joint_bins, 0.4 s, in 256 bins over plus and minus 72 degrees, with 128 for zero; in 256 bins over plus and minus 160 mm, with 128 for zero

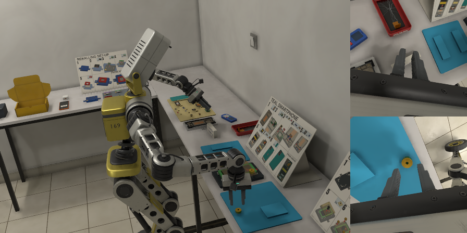R joints 51 76 -59 93 -99 83 113, 405 -453 838, 0 0 -100, -99 14 0, 36. L joints 17 91 -26 132 -111 39 22, 425 277 948, 63 -33 -70, -47 -88 0, 14. Torso joints 380. Base. Camera 120 -1704 1835, 5 91 -42, 99 -10 -10

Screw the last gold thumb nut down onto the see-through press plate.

123 125 126 123 125 121 128 83 128 128 128 128 128 128 128 33 128 128 128 128
